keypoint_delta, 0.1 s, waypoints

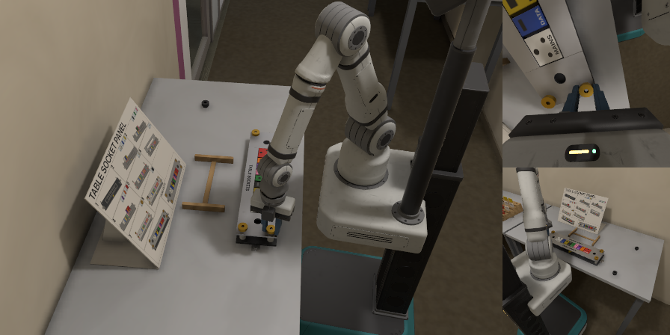R 72 1086 923, 0 100 0, 94 0 -34, 26. Base. Camera 1145, 1 68 73, 100 -1 0

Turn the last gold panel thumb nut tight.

R500500500488500505512500495 B500500500
